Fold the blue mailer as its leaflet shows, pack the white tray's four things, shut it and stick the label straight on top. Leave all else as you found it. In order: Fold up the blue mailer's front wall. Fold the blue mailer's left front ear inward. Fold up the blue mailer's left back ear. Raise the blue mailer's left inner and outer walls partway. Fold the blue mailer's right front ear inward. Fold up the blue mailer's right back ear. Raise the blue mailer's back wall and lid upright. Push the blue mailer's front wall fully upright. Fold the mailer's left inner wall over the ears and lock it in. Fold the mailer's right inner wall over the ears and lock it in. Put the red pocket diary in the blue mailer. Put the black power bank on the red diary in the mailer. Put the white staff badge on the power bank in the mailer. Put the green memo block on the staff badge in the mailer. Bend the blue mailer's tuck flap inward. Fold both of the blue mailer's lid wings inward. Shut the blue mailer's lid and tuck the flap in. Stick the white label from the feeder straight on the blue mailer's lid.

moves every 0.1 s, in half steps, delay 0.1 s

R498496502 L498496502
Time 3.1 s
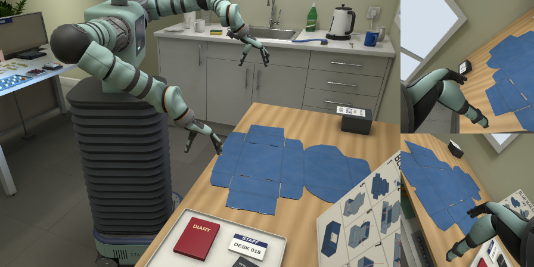C529 R501631465500600500600500499080t513490603i518589604m503590605e423543443 L551589555500600500400500502080t513510603i518411604m503411605e506537628

B501496496
B502484485
L498498498 B503470472
B504458461
B505450454
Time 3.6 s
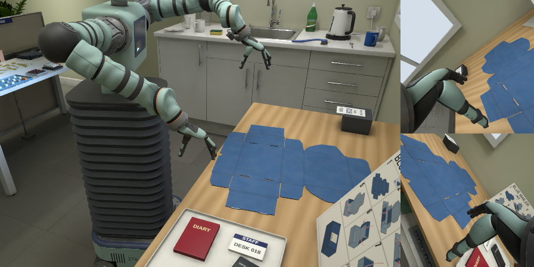C529 R494630448500600499600500491080t513490603i518589604m503590605e413543431 L550588535500600499400500510080t513510603i518411604m503411605e511537608

R495502490 B505447451
B505450454
B505458461
B503470472
B501484485
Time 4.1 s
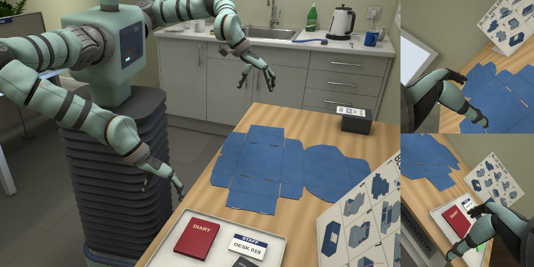C529 R474632412500600501597500476080t513490603i518589604m503590605e394543412 L543589489500600501403500524080t513510603i518411604m503411605e516536574

hold
hold
hold
hold
hold
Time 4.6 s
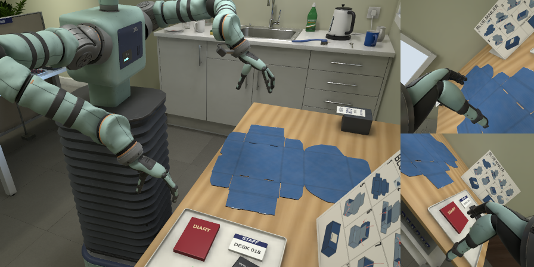C529 R472630412500600500597500475080t513490603i518589604m503590605e390543408 L542588488500600500403500526080t513510603i518411604m503411605e516537568

hold
hold
hold
hold
R498492504
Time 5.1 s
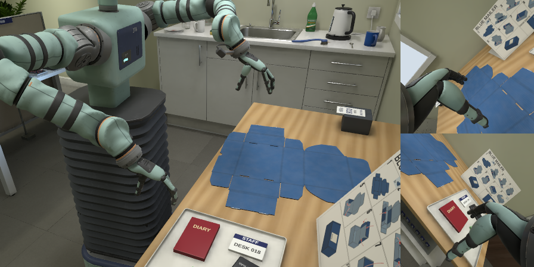C529 R472631410500600500597500475080t513490603i518589604m503590605e390543408 L542588486500600500403500526080t513510603i518411604m503411605e516537568

R496474500
R498456500
R498448504e467502510
R498448504e459516509
R498466502
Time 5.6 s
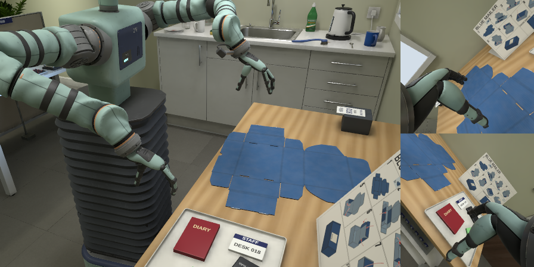C529 R472622410500600500597500475080t513490603i518589604m503590605e386541410 L542589486500600500403500526080t513510603i518411604m503411605e516537568

R498486502
hold
hold
hold
hold
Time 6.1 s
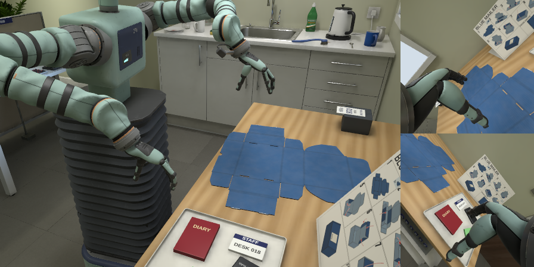C529 R472620410500600500597500475080t513490603i518589604m503590605e383542411 L542589486500600500403500526080t513510603i518411604m503411605e516537568

R498494504
R496494506
hold
R498496502
hold
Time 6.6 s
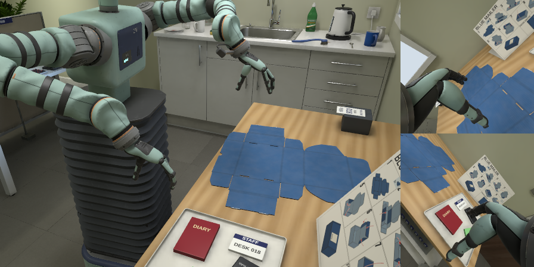C529 R471619411500600500597500475080t513490603i518589604m503590605e382542411 L542588486500600500403500526080t513510603i518411604m503411605e516537568

hold
R498498504 L498500502
R498508504e496526498 L498510502e502516496
R500524502e492554499 L500526504e508536499
R500540502e492572499 L500542502e514550497
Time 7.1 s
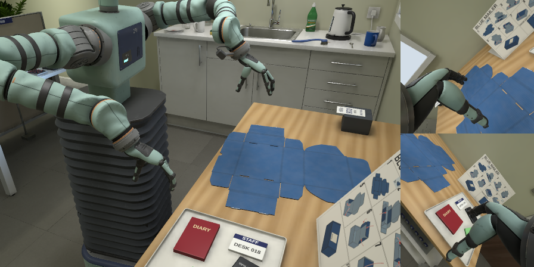C529 R471622411500600500597500475080t513490603i518589604m503590605e381548411 L542592486500600500403500526080t513510603i518411604m503411605e516540568

R500550502500500502500e492582501 L500552502500500502500e514558497
R502542502e494566502 L500542502e512548497
R500534504e496552504 L500534504e512540497
R496532504e494556506 L498532504e514540497
R498534504e494562506 L496534504e514544497
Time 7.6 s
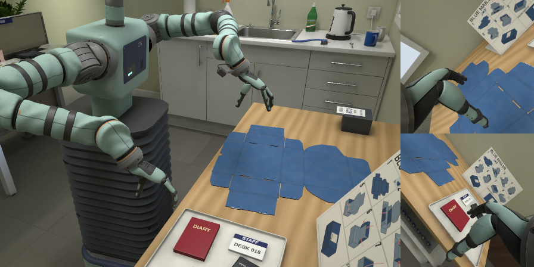C529 R471634411499600500597501475080t513490603i518589604m503590605e380563411 L542604486499600500403499526080t513510603i518411604m503411605e520552568

R500534502e496560506 L498532502e514542497
R500530502e493558508 L498528502e514536495
R498520502500500498500e491552509 L498518502e512528497
Re494530506 L496502504500500498500
hold
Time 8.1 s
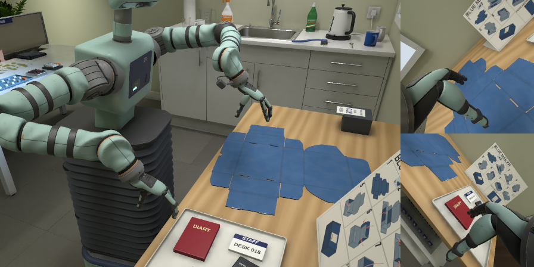C529 R472643411500600500597501475080t513490603i518589604m503590605e377581414 L542612486500600500403499526080t513510603i518411604m503411605e524562568

hold
hold
hold
hold
Lt500502499i500497498m500499499
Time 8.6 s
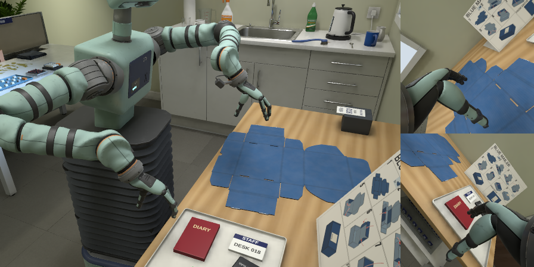C529 R471642411500600500597500475080t513490603i518589604m503590605e377580414 L542612486500600500403500526080t513510603i518411604m503411605e524561567

Lt500509496i500490495m500493497
Lt500515491i500485491m500489493
Lt499517489i500483488m500483489
Lt500512490i500488490m500488491
Lt500507493m500490492
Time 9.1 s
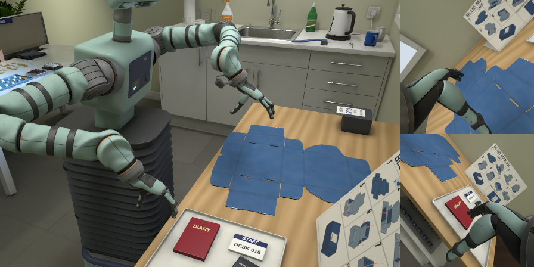C529 R471642411500600500597500475080t513490603i518589604m503590605e377580414 L542612486500600500403500526080t512528593i518393592m503394595e524561568

hold
R498496502
hold
Rt500498499i500503498m500501499
Rt500491496i500510495m500507497
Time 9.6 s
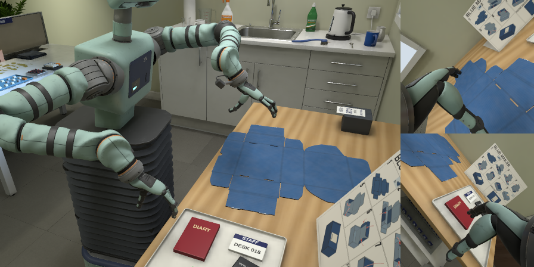C529 R471642411500600500597500475080t513489603i518589604m503590605e377580414 L542612486500600500403500526080t513531589i518390590m503389591e524561568

Rt499485491i500516490m500514492
Rt498484489i500517488m500514491
Rt500487490i500512490m500513490
Rt501493493m500509492
hold
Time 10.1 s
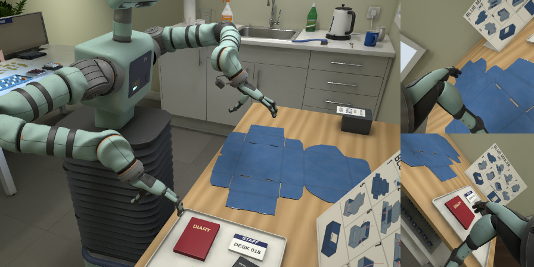C529 R471642411500600500597500475080t512471591i518608591m503607594e377580414 L542612486500600500403500526080t513531589i518390590m503389591e524561567

Rt500499498
Rt500499499
Le508546499
Le510592497
L500498502e503612490
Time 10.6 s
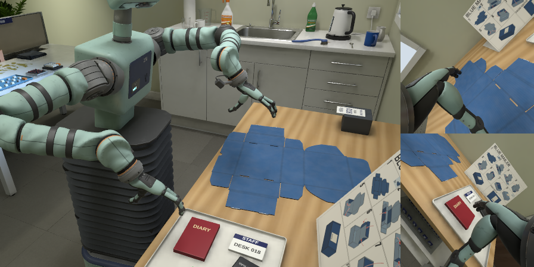C529 R471642411500600500597500475080t513469589i518610590m503610591e377581414 L541612486500600500403499526080t513531589i518390590m503389591e525571567

Le489614481
Le476616472
Le463610463
Le449604456
Le437592449
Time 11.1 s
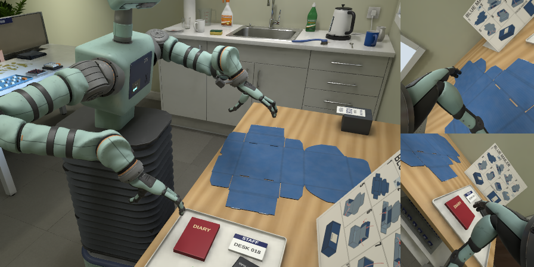C529 R471642411500600500597500475080t513469589i518610590m503610591e377581414 L542611486499600500403499526080t513531589i518390590m503389591e517601559

L500498504e430576445
Le428560445
L498500504e445538458
Le475514482
hold
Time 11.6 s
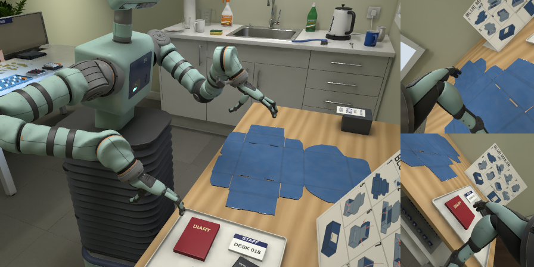C529 R471642411500600500597500475080t513469589i518610590m503610591e377581414 L542612486499600500403499526080t513531589i518390590m503389591e503614548

hold
hold
R528500526500482500500 L503532516498500496500e521514540
R559502550500462500500 L506568530498500494500e542526581
R572502559500456500500 L509584537498502494500e547518596
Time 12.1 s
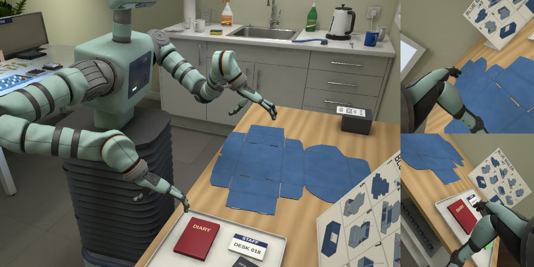C529 R475643414500600500599500484080t513469589i518610590m503610591e380580412 L542617488502600500403502526080t513531589i518390590m503389591e504616552

R570504559500458498500 L511582537496502496500e536514587
R553502548500464498500 L506566532496500498500e516516561
R538498535500472498500e571462489 L502550524498500498500
R532496526500478498500e537522489 L501542520498500496500
R536498531500476500500 L503546520498500496500
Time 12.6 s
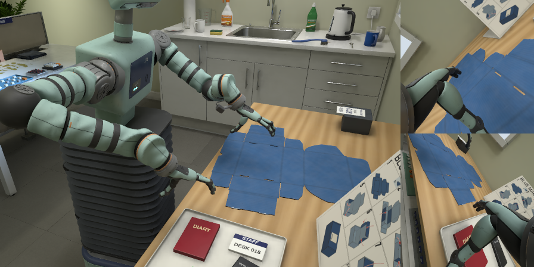C529 R492644427500600500598500519080t513469589i518610590m503611591e405569404 L545638496507600498404507526080t513531589i518390590m503389591e511622573

R551502546500466500500 L506560527498502496500
R564504557500458500500 L510576533498502496500
R570502561500456498500 L508578533498500496500
R572500559500456498500 L506566527498500496500e496514534
R568500559500456498500 L501548514e499506520
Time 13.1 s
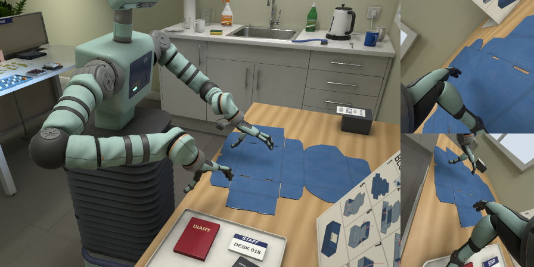C529 R509646441500600500584500555080t513469589i518610590m503611591e422595403 L547657503511599497404512527080t513531589i518390590m503389591e509628585

R568500559500458498500 L498536506
R566502557500458498500 L498530502
R566502557500458498500 L492526503
R568502557500458500500 L473512510
R568502557500458500500 L453506515
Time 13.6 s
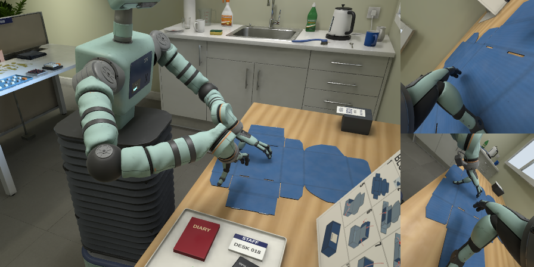C529 R528648457500600500554500584080t513469589i518610590m503611591e449606413 L545664504511599497404511527080t512531588i518390590m503389591e507631587

R568502557500458498500 L447506516e481522517
R559502550500462498500 L453506515
R530500528500480498500 L471504510t501500501
R507496509
R498496500498500498500
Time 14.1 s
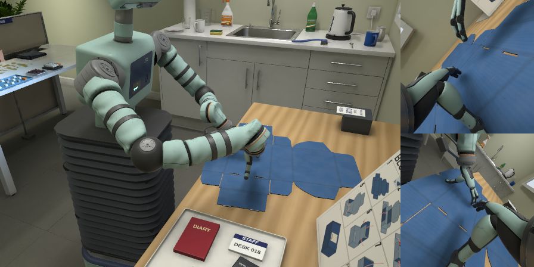C529 R540649467500600501531499595080t513469589i518610590m503611591e466608424 L536664507509599497404510527080t513532589i518390590m503389591e503634589

Lt500499501
R503500508 L498500502t500496504i500504503m500504503
R518514533500500500500 L498486504t501491508i500509508m500509508
R528526556500498500500 L491470507499502492500t501488509i500511509m500511509
R531528564500496500500 L479460517493508485500i500512508m500512508
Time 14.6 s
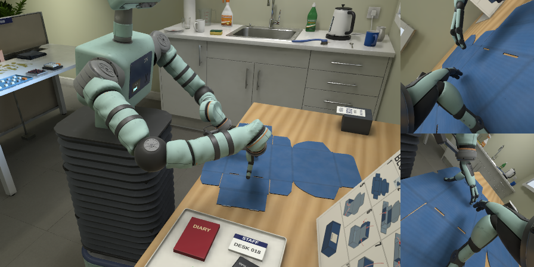C529 R543652471500600500530500595080t513469589i518610590m503611591e468609426 L536662507510599497404511527080t513527593i518396595m503395596e503635589

R531528564500496500500 L464460527490514477500t500493504i500514508m500513508
R531528564 L447470540486520469500i500513506m500512505e499498574
R530528560498498498500 L436478548484524465500t500496502i500513504m500512503e498490590
R521530546 L432482551482526465500t500495503i500511502m500512501e493486592
R510530527500498498500 L434488547484526467500t500493504i500509501m500511501e492482588
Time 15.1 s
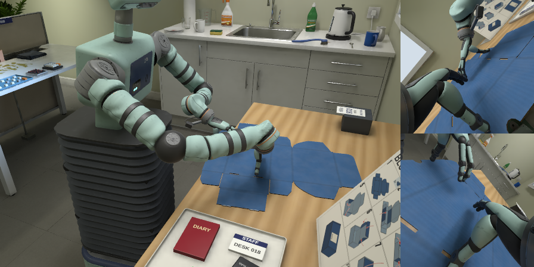C529 R552661488500600500527500596080t513469589i518610590m503611591e479613441 L524654516534592481417539540080t513516600i518416605m503414605e502635604

R503528510 L441508540486522471500t500493503m500512500e487484571
R500520500 L452520531489518479500t500490503i500505500m500505500
R498512498 L473512516495510490500t500489502i500504500m500504500
Rm500499502 L492504505t500488501i500504500m500502500
Lt500495501i500501500m500501500
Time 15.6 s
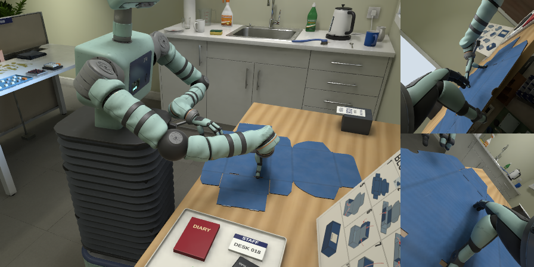C529 R553666490501600501526499596080t513468589i518610589m503612589e480615446 L512656524547582466433558547062t513501605i518426606m503426605e498632621

R498508500t500501500 Lt500489501i500508500m500505500
Rt500501500m500498503 Lt500499500i500501500m500501500
Rm500497503
L500496500t500502499
Rt500501501m499496503 L500494500t500500499
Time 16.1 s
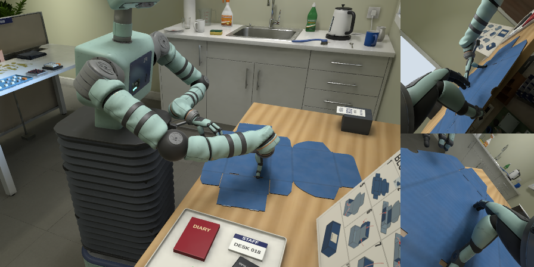C529 R553666490501600501526499596080t513469588i518610589m504612590e480615446 L512656524547582467433558547056t513497605i518428606m504428605e498632621

Lt500498499
Rm499496504 Lt500497500i500502500m500501500
Lt500484499i500511499m500505499
Lt500499500i500500499m500499500
Rt500501502m499495504 L502514498i500497500m500498500
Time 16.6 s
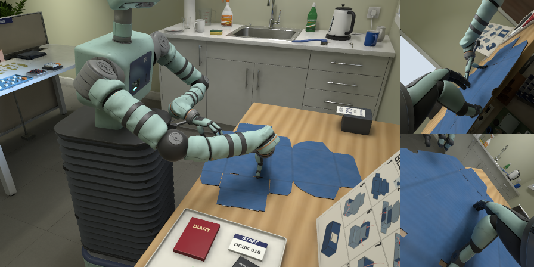C529 R553666490501600502526498596080t513469588i518610589m504612590e480615446 L512656524547582467433558547043t513487604i518434605m504431605e498632621

L506534498
L516534497
L525520494i500499500e517490493
L527500492
Rm499494504 L522486496
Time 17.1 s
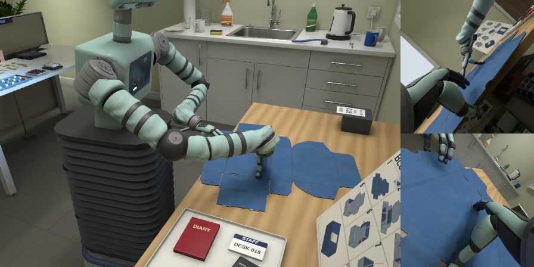C529 R553665490501600501526498596080t513469589i518610589m504612590e480615446 L516662522547582467433558547053t513494604i518428605m503428605e499632620

L516472497502500500500t499499500
L512460497502498502500
L516452495502494504500t499494501
Rm502493504 L527446492504490506500t499493501e519490481
L543450489507486509500t499491501
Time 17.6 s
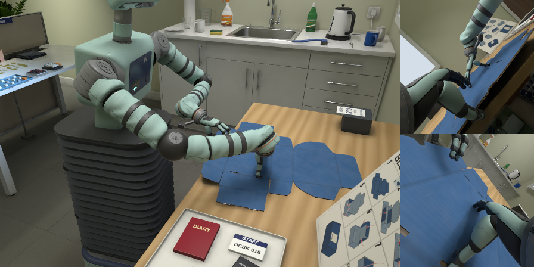C529 R553665490501600501527499596080t512469589i518610589m500612590e481615446 L522652522545584470429554545061t512501604i518428605m503428605e503629618

Rt501501501 L555456486509484511500t500488501
Rm504493504 L563468484507482513500t500486501
Rm505493504 L567480485507482515500t501487500e523488462
Rt501501501m505493504 L569494485507480515500t501487500e523486460
L567506487505480512500e517492461
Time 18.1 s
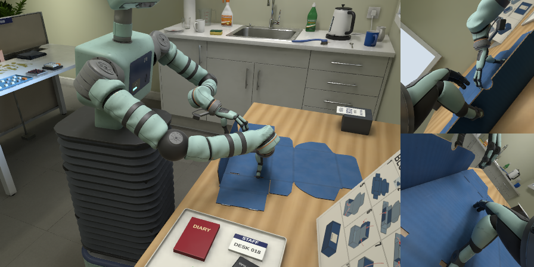C529 R554665490501600501527498596080t513469589i518610589m501611590e480615446 L538646518537591484416541536054t512495604i518428605m503428605e509626608

Rm505493504 L557516490505482510500t501490500e510498467
Rm505492504 L547522493503484508500t501490500e506500472
Rm505492504 L518506503500492502500e502500494
L479482519498506496500e496498524
L455478535499512492500t500493499e488498549
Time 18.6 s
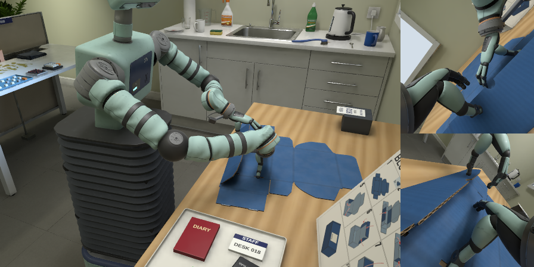C529 R554665490501600501527498596080t513469589i518610589m503611590e480615446 L546649518533594489411535528049t513490605i518428605m503428605e510626603

Rm504492505 L446486548497514488500t499497499e483498563
L452502561495512488500t499500500e476494579
L463518574495508488500t499502500e469486592
L478524581497506488500t499504500e467474596
L492528584499506490500t499505500e469462592
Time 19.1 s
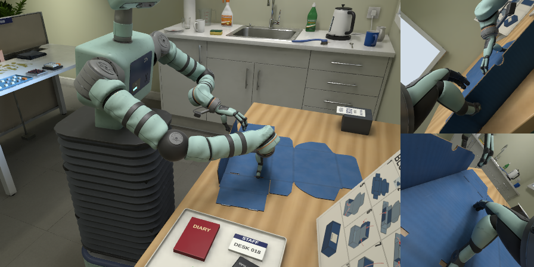C529 R554665490501600502527498596080t513469589i518610589m505610591e480615446 L534650536543589481419546536047t513488604i518428605m503428605e503623627

Rt501500501 L502528582499504492500t499505500e470454586
L508526581499502492500t500504500e468452576
Rm500493504 L508518557500502496500
L502506522t500502500
Rt500501500
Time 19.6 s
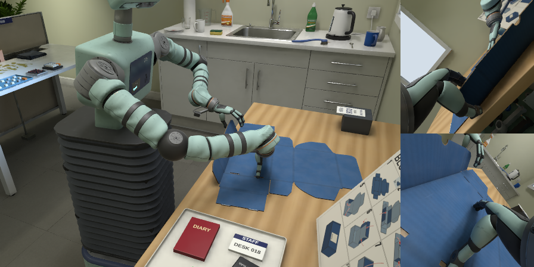C529 R554665491501600501527498596080t513469589i518610589m505610591e480615446 L536655553547586479423551538053t513493604i518428605m503428605e496613644

Rt501501500m500494504
Rm499494504
hold
L506498500500500498500
Rm498494504 L524500500499504490500
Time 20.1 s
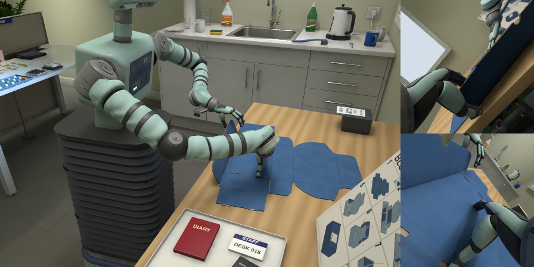C529 R553665490501600502526498596080t513469588i518610589m505610591e480615446 L536655553547586480423551538053t513494604i518428605m503428605e496613644

L540500499497506488500
Rm498495504 L547490493
L547480485502500502500
L546476473505500512500e544476469
Rm498495504 L543476459509498519500e555474458
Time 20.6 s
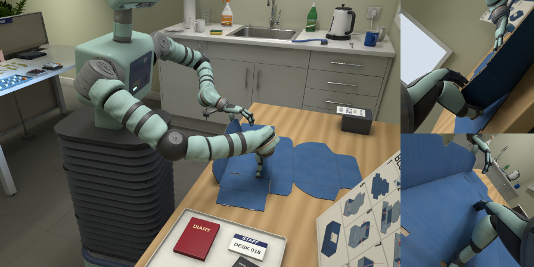C529 R553665490502600502526498597080t512469588i518610589m504610591e480615446 L547653550549584478425553540055t513495604i518428605m503428605e500611642

Rt502501501 L534478450512494525500
L520480447514492529500t500497501
Rm497495504 L508484448512490529500
L499492454510486531500
L493500463510486533500
